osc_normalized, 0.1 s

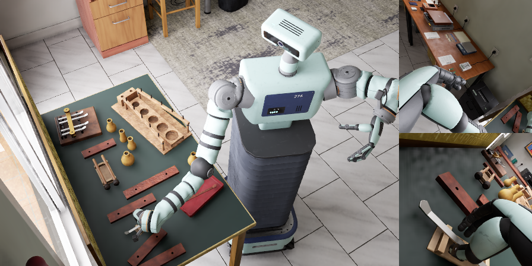R 330 -611 29, -3 -2 -100, -88 -47 3, 22, tips 13 22 104, 18 57 105, 3 57 105. L 424 61 585, -16 -86 -49, -91 -7 40, 81, tips 13 10 103, 18 -89 104, 3 -89 105. Base. Camera 1090 -445 1535, -62 6 -78, 12 99 -1

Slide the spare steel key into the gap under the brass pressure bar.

[0.003, 0.004, -0.010, 0.000, 0.000, 0.000, 0.44, 0.000, 0.000, 0.000, 0.000, 0.000, 0.000, 0.000, 0.000, 0.000, 0.000, 0.000, 0.000, 0.000, 0.000, 0.000, -1.00, 0.000, 0.000, 0.000, 0.000, 0.000, 0.000, 0.000, 0.000, 0.000, 0.000, 0.000, 0.000]
